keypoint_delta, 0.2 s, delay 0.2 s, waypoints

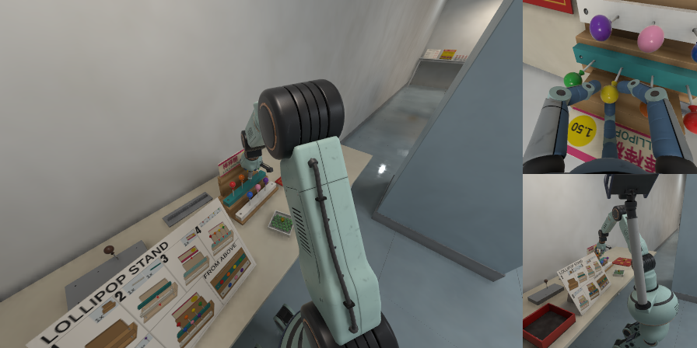R -52 514 653, -10 89 44, -88 13 -46, 29, tips 0 -24 147, 18 11 146, -20 11 146. Base. Camera 670, 0 63 77, 100 0 0

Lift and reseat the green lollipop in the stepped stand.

R500494497508499505493501497t500497500i505503500m497502500 B500500500
